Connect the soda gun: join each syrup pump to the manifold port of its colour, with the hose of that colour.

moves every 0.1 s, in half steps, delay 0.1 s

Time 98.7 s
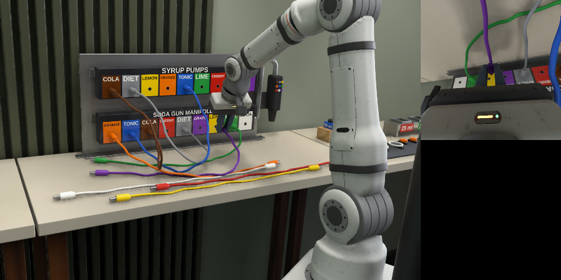C517 R510586570482587546407500463014e565495472

R464512534
R484506526
hold
hold
R501500499500498500500
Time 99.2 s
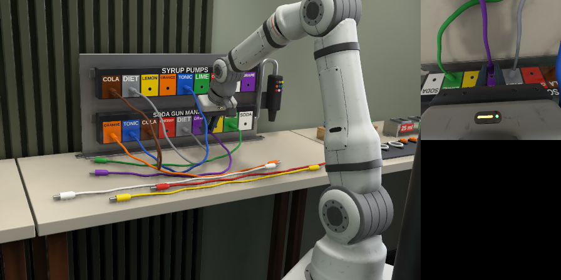C517 R501589575477587543412500453014e560498479

hold
hold
R496500507
R492502515
R490502518
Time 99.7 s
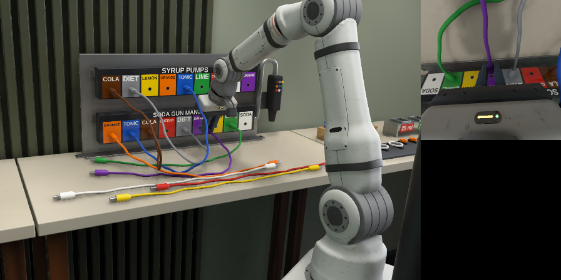C517 R500589576476587543412500452014e560498480

R491498517
R491498517
R490500521
R487500524
R485500525
